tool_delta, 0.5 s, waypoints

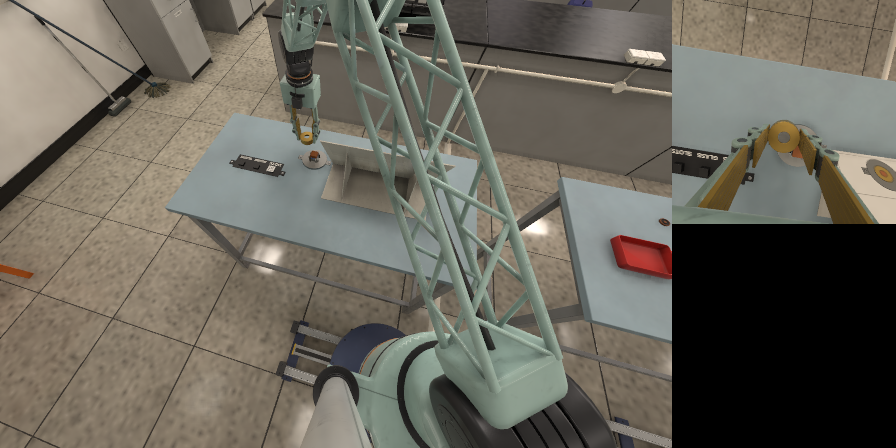R -124 713 814, -1 100 2, 97 2 -25, 57. Base. Camera 1629, 0 88 48, 100 0 0

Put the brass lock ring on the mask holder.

R460540501499498475492 B500500500
